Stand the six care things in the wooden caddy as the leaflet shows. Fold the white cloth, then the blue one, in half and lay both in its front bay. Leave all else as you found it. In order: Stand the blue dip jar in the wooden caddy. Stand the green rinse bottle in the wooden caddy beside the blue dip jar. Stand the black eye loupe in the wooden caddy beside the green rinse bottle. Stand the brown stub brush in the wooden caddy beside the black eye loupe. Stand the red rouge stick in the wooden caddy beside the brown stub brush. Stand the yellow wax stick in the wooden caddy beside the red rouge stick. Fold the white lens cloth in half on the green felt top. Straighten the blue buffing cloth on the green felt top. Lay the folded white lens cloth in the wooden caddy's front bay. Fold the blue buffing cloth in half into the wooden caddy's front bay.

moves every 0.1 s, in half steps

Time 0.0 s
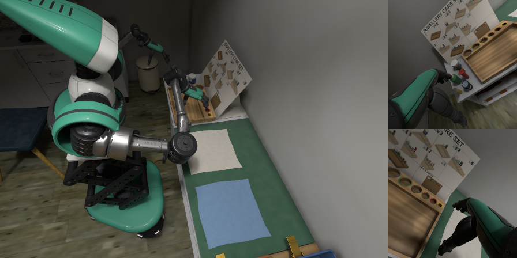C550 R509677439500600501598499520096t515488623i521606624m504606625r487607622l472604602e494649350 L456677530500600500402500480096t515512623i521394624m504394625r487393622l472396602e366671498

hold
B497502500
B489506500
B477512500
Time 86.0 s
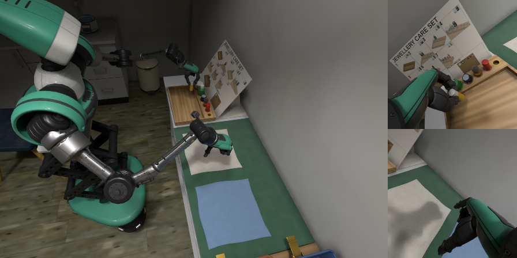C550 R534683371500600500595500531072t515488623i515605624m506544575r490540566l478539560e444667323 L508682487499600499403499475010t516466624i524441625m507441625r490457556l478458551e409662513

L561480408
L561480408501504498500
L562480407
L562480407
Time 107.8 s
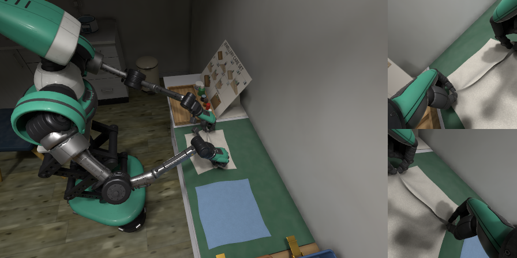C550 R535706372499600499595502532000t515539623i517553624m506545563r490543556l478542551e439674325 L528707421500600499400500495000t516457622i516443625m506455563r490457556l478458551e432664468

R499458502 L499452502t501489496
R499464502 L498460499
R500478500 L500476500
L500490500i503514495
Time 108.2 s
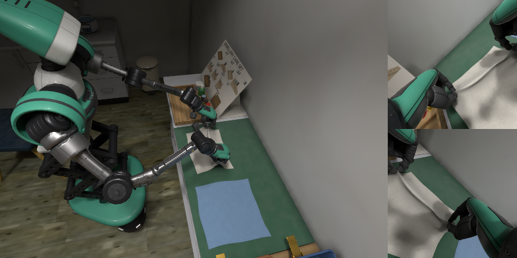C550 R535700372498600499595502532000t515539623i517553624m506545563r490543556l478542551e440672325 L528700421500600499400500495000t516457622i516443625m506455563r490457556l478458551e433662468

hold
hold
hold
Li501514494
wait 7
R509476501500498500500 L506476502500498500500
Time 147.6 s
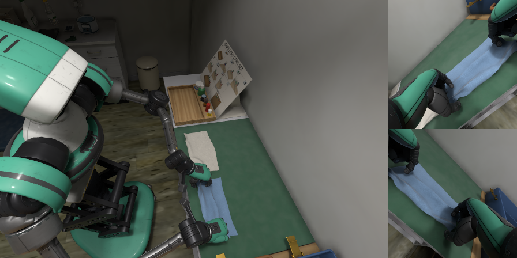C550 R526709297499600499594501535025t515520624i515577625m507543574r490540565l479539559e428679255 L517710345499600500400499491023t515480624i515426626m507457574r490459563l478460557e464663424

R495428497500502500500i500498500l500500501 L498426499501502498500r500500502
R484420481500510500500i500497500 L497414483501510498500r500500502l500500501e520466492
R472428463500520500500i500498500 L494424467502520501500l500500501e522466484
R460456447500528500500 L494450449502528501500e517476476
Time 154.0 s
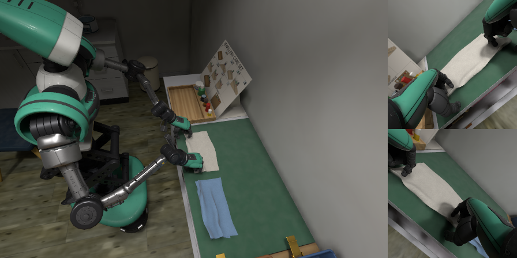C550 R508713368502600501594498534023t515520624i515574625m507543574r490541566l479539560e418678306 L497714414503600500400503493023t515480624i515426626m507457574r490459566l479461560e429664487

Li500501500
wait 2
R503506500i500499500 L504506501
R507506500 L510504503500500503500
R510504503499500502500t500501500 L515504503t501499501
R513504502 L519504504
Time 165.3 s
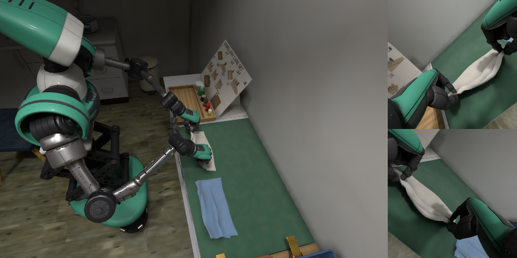C550 R516700371501600501594498534000t516539623i516555624m507545563r490543556l478542551e428677311 L508701415502600500400502493000t514462624i517448625m507455563r489457556l478458551e434659484

R504452505500502500500 L504452505e510476507
R507424507 L507424507500502500500e514462508
R506412512 L509412511
R507404517 L509406521
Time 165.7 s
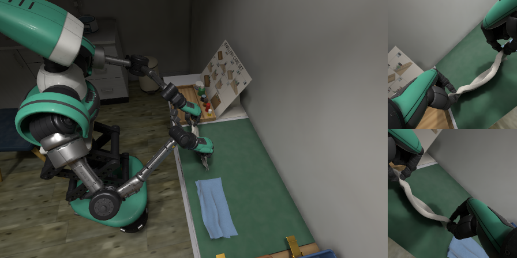C550 R517688372502600501594498534000t516539623i516555624m507545563r490543556l478542551e434674313 L509688416502600500400502494000t514462624i517448625m507455563r489457556l478458551e436653485

R506408529500502500500 L510412534500502500500
R507422552 L508428557
R505442575 L507446576
R505468592 L505470592502500501500e476484561
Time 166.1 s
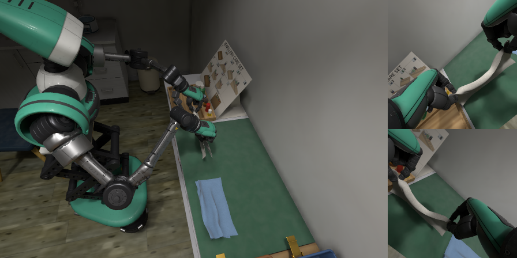C550 R518672382502600501594498533000t516539623i516555624m507545563r490543556l478542551e445670321 L510673426502600500400502495000t514462624i517448625m507455563r489457556l478458551e435648491

R503488598 L505488600
R502498600 L504500601
R502500600 L502502600
R502502600 L502502600
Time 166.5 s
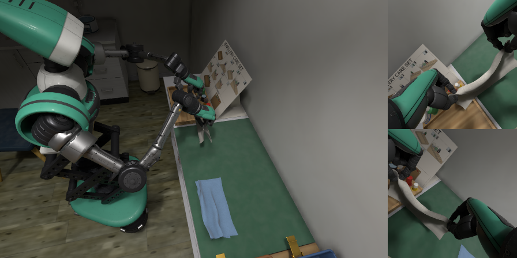C550 R519670402501600500594499533000t516539623i516555624m507545563r490543556l478542551e452669335 L511672446502600500400502495000t514462624i517448625m507455563r489457556l478458551e428647504

R504502601 L502502600
R503502603 L502502600e457492550
R501500602 L502502600
R501502602502500501500e519472566 L505500600
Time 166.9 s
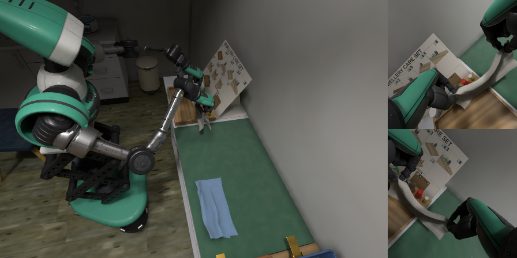C550 R519671422501600500594499533000t516539623i516555624m507545563r490543556l478542551e457666351 L511672467502600500400502495000t514462624i517448625m507455563r489457556l478458551e419646514

R501500602e526452553 L503500598
R502500600e524446552 L502500600
R503500598e513456564 L502502600
R503502598e503468576 L503504598
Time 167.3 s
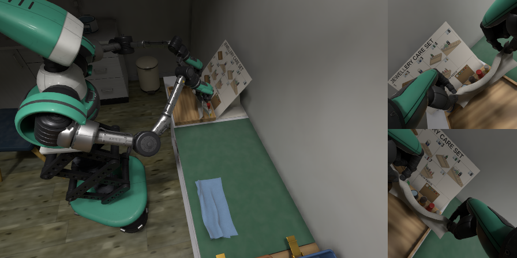C550 R520671442501600500594499533000t516539623i516555624m507545563r490543556l478542551e461657363 L512672487502600500400502495000t514462624i517448625m507455563r489457556l478458551e412644520

R501502594e496470578 L503502593
R500502579e499466560 L503500576
R501500557e501466540 L502498556
R502500528e502478518 L502498528
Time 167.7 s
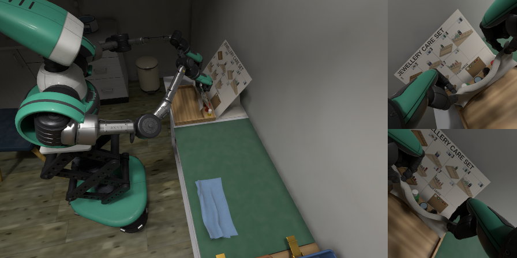C550 R520672459501600500594499533000t516539623i516555624m507545563r490543556l478542551e461650376 L512673503502600500400502495000t514462624i517448625m507455563r489457556l478458551e407643523

R501498508
hold
hold
hold
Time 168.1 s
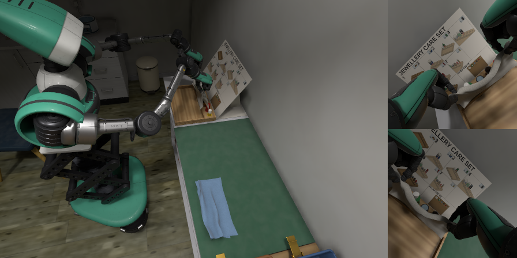C550 R520672460501600500594499533000t516539623i516555624m507545563r490543556l478542551e461648377 L512673504502600500400502494000t514462624i517448625m507455563r489457556l478458551e407643523

hold
hold
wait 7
R499516502e503500492 L498518499
R497536500e504504488 L498536499t502487496
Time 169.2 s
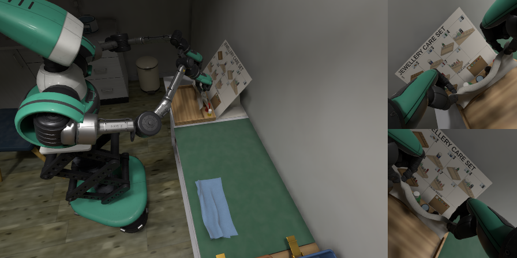C550 R520674460501600500594499533000t516539623i516555624m507545563r490543556l478542551e461648376 L512675504502600500400502494000t514462624i517448625m507455563r489457556l478458551e407643523

R498550499e500512486 L497550500
R496550499 L496550499
R479548495 L479548495
R457544491 L460546491
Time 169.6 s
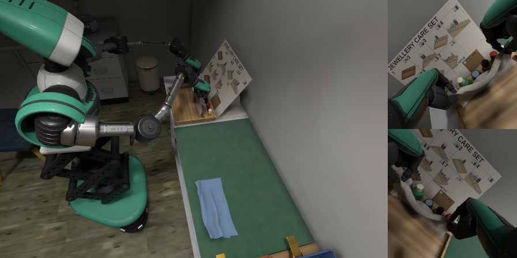C550 R517684459501600500594499533000t516539623i516555624m507545563r490543556l478542551e460652374 L510685503502600501400502494000t514462624i517448625m507455563r489457556l478458551e404647524

R440540487 L442542488
R436540486 L436540486
R442538488 L442536488
R455532490 L455532490
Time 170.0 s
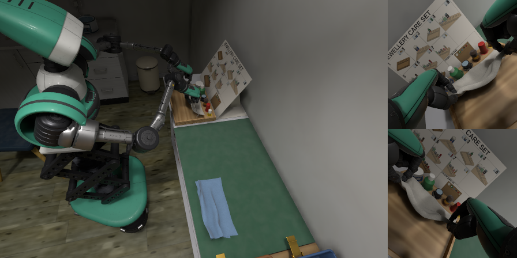C550 R506691457502600501594498533000t516539623i516555624m507545563r490543556l478542551e458661367 L498692501502600501400502494000t514462624i517448625m507455563r489457556l478458551e394648528

R476520495 L475522494
R491508499
L500500500499500502500
L500498500
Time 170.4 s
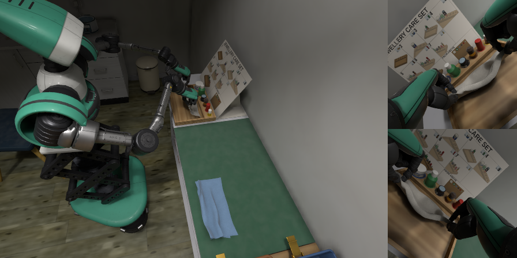C550 R504693456501600501594498533000t516539623i516555624m507545563r490543556l478542551e457663366 L496694501502600500400502494000t514462624i517448625m507455563r489457556l478458551e391648529

hold
hold
hold
R483510496 L483512496
R466522493e494514484 L466524493
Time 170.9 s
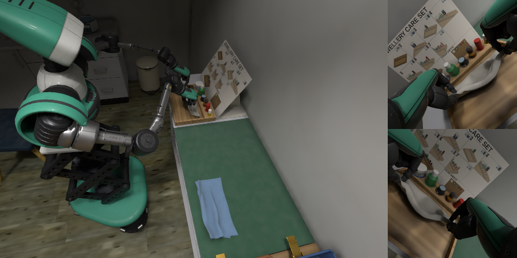C550 R502695456501600500594499533000t516539623i516555624m507545563r490543556l478542551e457663365 L494696500502600500400502494000t514462624i517448625m507455563r489457556l478458551e391648529

R453532491e491520479 L453532491
R451532490 L450530491
R447532489 L447530489
R447528489 L447528489
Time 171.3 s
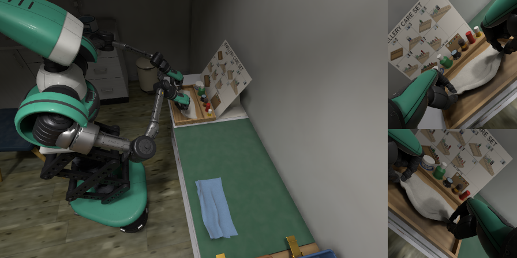C550 R492701454502600501594498533000t516539623i516555624m507545563r490543556l478542551e455668361 L484702498502600501400502495000t514462624i517448625m507455563r489457556l478458551e383646531

R448522490 L451522490
R455516490 L457518491
R473508493 L473510493
L488504496
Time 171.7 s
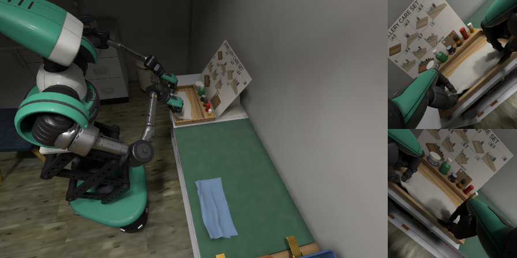C550 R485704452502600501594498533000t516539623i516555624m507545563r490543556l478542551e452672358 L477705496502600501400502495000t514462624i517448625m507455563r489457556l478458551e377643533

hold
hold
hold
hold
R506506502 L509504501
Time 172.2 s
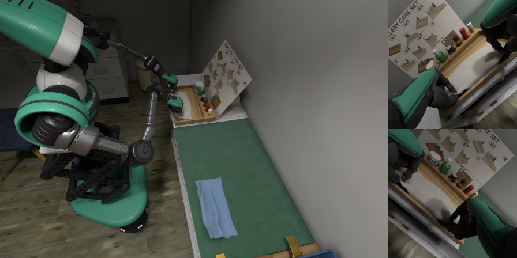C550 R485704452501600501594498533000t516539623i516555624m507545563r490543556l478542551e452671359 L477705496502600501400502495000t514462624i517448625m507455563r489457556l478458551e376643533

R515512503 L517512504
R519518504 L519518504
R518518503 L518518503
R513520502 L512520501
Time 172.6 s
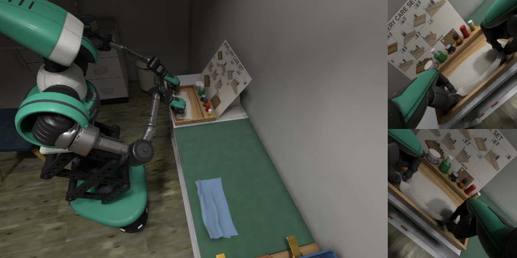C550 R488707453501600500594499533000t516539623i516555624m507545563r490543556l478542551e452672359 L480708497501600500400501495000t514462624i517448625m507455563r489457556l478458551e379646532

R507520500 L509520501
R504514501
L502504501
hold
L500502500
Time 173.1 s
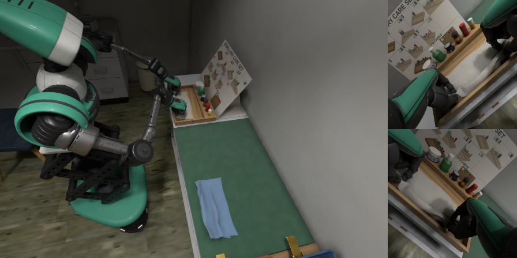C550 R489709453502600501594498533000t516539623i516555624m507545563r490543556l478542551e452672360 L481711497502600501400502495000t514462624i517448625m507455563r489457556l478458551e380647531

hold
Rt500507498i501494498 Lt502490497i501508497m500501501r500500501l501501501
R500500500t500497500i500504500m499499504r500500503l500500502 L500500500t501501499i499497500m500501505r501502503
R500498500t500485501i499515501m499499509r501497505l501497505 L500498500498500499500t501513500i498484501m500503506r500501505l501502504
R500496500t499481501i498518501m499499507r500498505l501497507 L500496500t501518500i498480500m499501506r500502505l501502505
R500488500t499483501i498516501r500499503l501498506e507492497 L500490500i498479500r500501504
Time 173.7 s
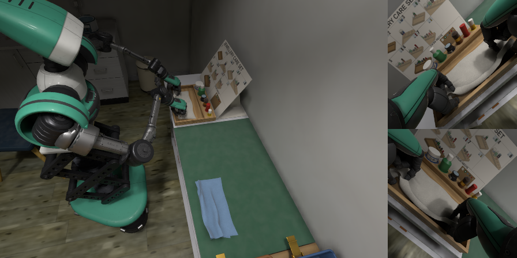C550 R490709453502600501594498533011t515531623i515569625m506544571r490540561l479539557e452672360 L481710497502600500400502495012t515472624i515432625m506457569r490459561l479460555e380647531

R497478500t499484501i499507500m500500502r500500502 L500480500t500511500m500500502r500500502
R497456498t500486501i500502500m500500502r500500502 L497458498t500509500i500496500m500500502r500500502l500500502
R497430493t500487500m500500502r500500502l500500501 L497432498t500508501i500501501m500500504r500500502
R507424473500496500500m500500502r500500502 L501422478502496501500r500500502l500500502e512480504
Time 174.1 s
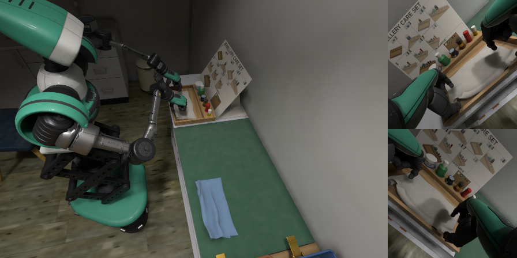C550 R489699452502600501594498533028t515516624i515574625m506543572r490541564l479539559e454669360 L481701497502600500400502494026t515482624i515425626m506457573r490459564l478461557e379645532

R523440440500492500500t500501500m500500502r500500502 L509432450502492501500t500500501i500502500r500500502l500500502
R537466414499490502500t500505500r500500502 L516456416502490501500t500497500
R543486398499488502500e501488402 L521478399500490500500
R543496395499488502500t500504500e494486398 L522492393499488502500r500501501
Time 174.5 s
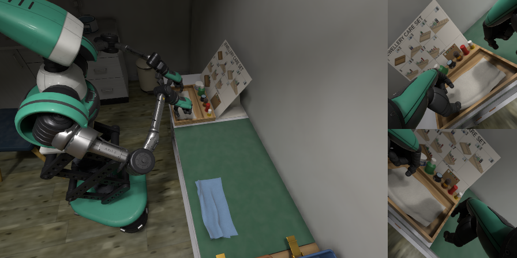C550 R497693435501600500592499540025t515519624i515574625m506543574r490540566l478539559e456666346 L485693480502600500401502488024t515481625i515427625m506457574r490459565l478461559e389648529

R540498396500488500500e486484399 L520498394499486502500
R541498399500488500500 L520498394500486500500
R542500397499486502500 L521498392500488500500
R543500395499488502500 L521498392500488500500
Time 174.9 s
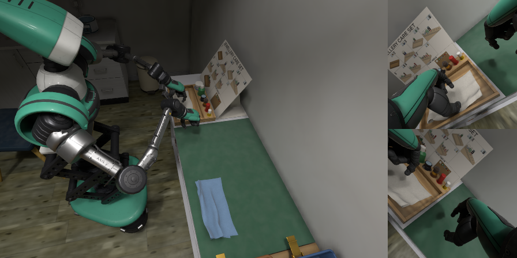C550 R505693415500600500588500548023t515520624i515574625m506543574r490540566l478539559e452663327 L489693459501600500402501478023t515480624i515427625m506457574r490460566l478461559e406657519

R543500395499488502500 L521500392502488501500
R541498399500488500500 L520500394502488501500e578518418
R539498400500488500500 L517498397500488500500e571510418
R534498414500490500500 L516498413500488500500
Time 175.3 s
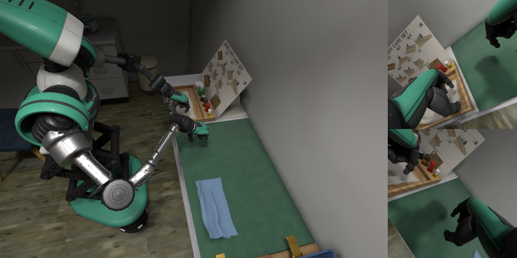C550 R514693394500600500584500555023t515520624i515574625m506543574r490540566l478539559e446658312 L493693438500600500405500470023t515480624i515427625m506457574r490460566l478461559e422661502

R528498434500492500500 L512498432500492500500
R516500460 L509498457500496500500
R508500481
hold
